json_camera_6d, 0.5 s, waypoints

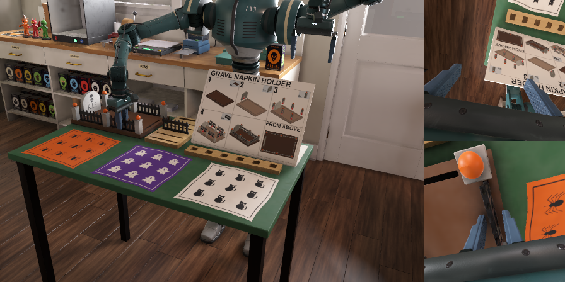R -364 -68 1530, -3 90 43, -41 38 -83, 28. L 326 -277 1233, -2 91 42, -90 -20 38, 110. Base. Camera 634, 2 -91 -42
{"right": {"position": [-0.364, -0.068, 1.530], "rotation": [0.911, 0.202, -0.359, -0.411, 0.379, -0.829], "gripper": 0.028}, "left": {"position": [0.326, -0.277, 1.233], "rotation": [-0.427, 0.371, -0.825, -0.904, -0.200, 0.378], "gripper": 0.110}, "base": [0.000, 0.000, 0.000]}

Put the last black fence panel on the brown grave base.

{"right": {"position": [-0.353, -0.129, 1.501], "rotation": [0.911, 0.198, -0.361, -0.411, 0.381, -0.828], "gripper": 0.028}, "left": {"position": [0.326, -0.277, 1.233], "rotation": [-0.427, 0.371, -0.825, -0.904, -0.200, 0.378], "gripper": 0.110}, "base": [0.000, 0.000, 0.000]}
